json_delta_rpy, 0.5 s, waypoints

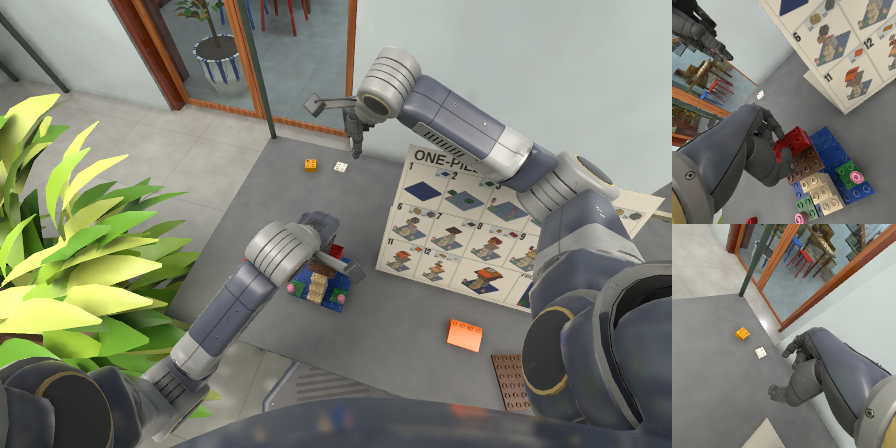R 562 -99 202, 0 -1 -100, 100 8 0, 32, tips 15 14 124, 15 80 126, 7 43 74, -10 41 66, -21 39 60. L 367 -20 90, 3 0 -100, -87 48 -3, 8, tips 18 -31 107, 18 -62 108, 6 -44 67, -10 -41 60, -21 -40 55. Base. Camera 100 -9 643, 51 -6 -86, -12 -99 0

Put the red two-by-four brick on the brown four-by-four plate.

{"right": {"position": {"x": 0.1, "y": 0.1, "z": -0.1}, "thumb": {"thumb_x": 0.1, "thumb_y": 0.0, "thumb_z": 0.0}, "index": {"index_x": 0.0, "index_y": -0.6, "index_z": 0.0}, "middle": {"middle_x": 0.0, "middle_y": 0.0, "middle_z": 0.1}, "ring": {"ring_x": 0.0, "ring_y": 0.0, "ring_z": 0.2}, "little": {"little_x": 0.8, "little_y": 0.0, "little_z": -0.1}}, "left": {"position": {"x": -2.1, "y": -2.1, "z": -0.7}, "grip": 0.04, "thumb": {"thumb_x": -0.3, "thumb_y": -1.9, "thumb_z": -1.1}, "index": {"index_x": 0.3, "index_y": 3.0, "index_z": -1.2}, "middle": {"middle_x": 0.0, "middle_y": 0.0, "middle_z": 0.2}, "ring": {"ring_x": -0.2, "ring_y": 0.0, "ring_z": -0.2}, "little": {"little_x": 0.5, "little_y": 0.0, "little_z": 0.2}}, "base": {"forward": -0.1, "left": 0.0, "turn_left": 0.0}}
